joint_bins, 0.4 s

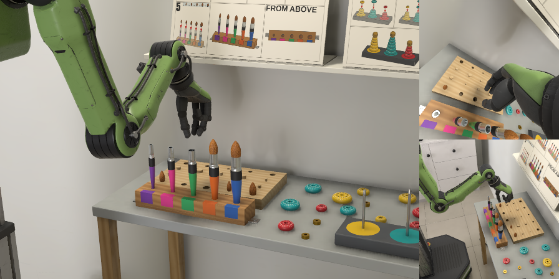R joints 10 9 110 -90 10, 497 -222 184, -12 -4 -99, 98 -18 -12, 21, tips 15 29 124, 23 65 125, 6 65 125, -10 40 66. Torso joints 861. Base. Camera -969 -985 707, 85 42 -31, 43 -90 -3

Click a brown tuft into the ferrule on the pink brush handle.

131 98 85 168 86 58 128 128 128 128 128 128 128 128 128 128 128 128 128 128 128 128
